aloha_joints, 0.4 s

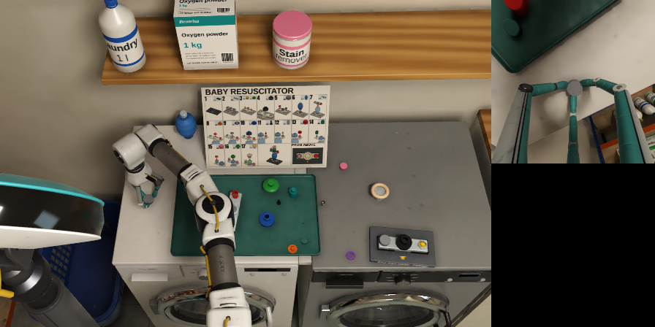R joints 85 -4 -90 40 -95 85 105, 643 128 21, 0 0 -100, -48 88 0, 28, tips 0 -18 199, 21 12 199, -16 10 199. Torso joints 361. Base. Camera -200 -289 1564, 54 5 -84, 3 -100 -4
[1.477, -0.075, -1.578, 0.690, -1.659, 1.475, 1.838, 0.16, 0.000, -0.018, 0.199, 0.021, 0.012, 0.199, -0.016, 0.010, 0.199, 0.361, 0.000, 0.000, 0.000]

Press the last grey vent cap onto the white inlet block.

[1.546, 0.084, -1.552, 0.917, -1.628, 1.544, 1.914, 0.07, 0.000, -0.006, 0.195, 0.002, 0.000, 0.192, 0.001, 0.001, 0.193, 0.361, 0.000, 0.000, 0.000]
